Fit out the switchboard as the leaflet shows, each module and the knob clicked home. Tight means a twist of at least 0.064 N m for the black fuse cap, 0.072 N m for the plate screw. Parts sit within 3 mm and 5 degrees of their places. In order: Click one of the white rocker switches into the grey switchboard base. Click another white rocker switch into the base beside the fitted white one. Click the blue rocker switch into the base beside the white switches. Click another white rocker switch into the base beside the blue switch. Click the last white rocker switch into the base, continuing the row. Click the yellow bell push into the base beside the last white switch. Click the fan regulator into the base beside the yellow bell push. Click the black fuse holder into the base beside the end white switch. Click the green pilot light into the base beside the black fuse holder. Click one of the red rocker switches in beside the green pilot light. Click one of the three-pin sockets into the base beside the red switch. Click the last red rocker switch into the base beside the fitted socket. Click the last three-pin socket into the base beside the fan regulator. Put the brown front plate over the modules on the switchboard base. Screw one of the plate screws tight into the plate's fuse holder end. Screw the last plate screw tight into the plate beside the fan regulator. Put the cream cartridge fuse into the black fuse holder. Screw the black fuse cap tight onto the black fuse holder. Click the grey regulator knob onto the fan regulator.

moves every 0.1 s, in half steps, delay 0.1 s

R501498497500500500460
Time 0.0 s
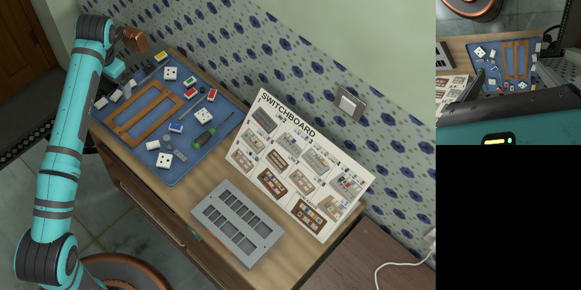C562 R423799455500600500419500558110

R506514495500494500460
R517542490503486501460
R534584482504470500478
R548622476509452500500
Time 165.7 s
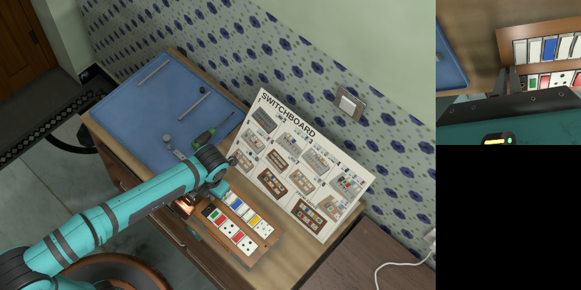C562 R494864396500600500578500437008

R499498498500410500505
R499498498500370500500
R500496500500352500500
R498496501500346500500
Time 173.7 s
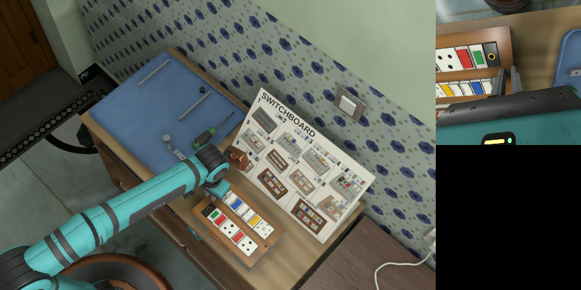C562 R494864396500600500421500562013

R499498498500342500500
R500498500500342500500
R499498498500342500500
R499498498500342500500
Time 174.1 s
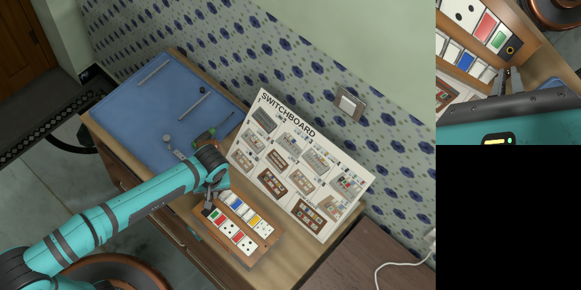C562 R494864396500600500403500475013

R499498498500344500500
R499498498500344500500
R500498500500344500500
R498498501498342501500
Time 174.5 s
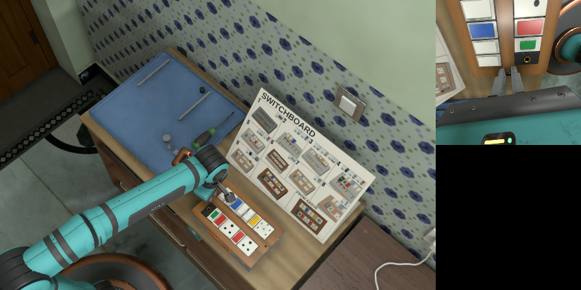C562 R494864396500600501451501413013

R497498499498342501500
R497498499500362500500
R499498498500406500500
R499498498500470500487
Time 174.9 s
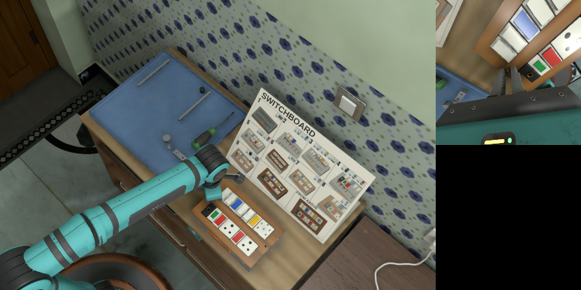C562 R494864396500600500519500402013

R499498498500542500500
R499498498500600500500
R499498498500636500500
R499498498500650500500
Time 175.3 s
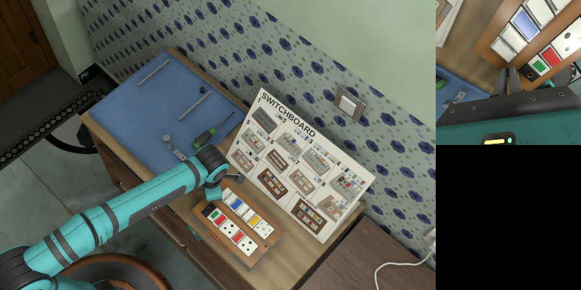C562 R494864396500600500510500401008

R499498498500656500500
R497498499500656500500
R497498499500658500500
R497498499500658500500
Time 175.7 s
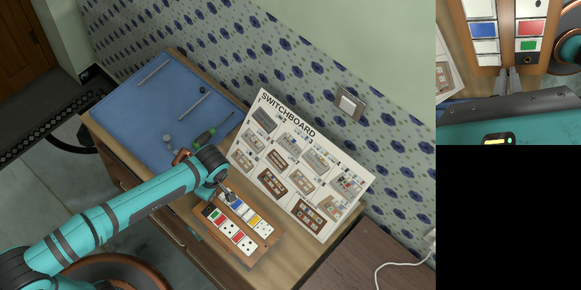C562 R494864396500600500436500423008

R499498498500658500500
R499498498500656500500
R499498498500656500500
R499498498500656500500
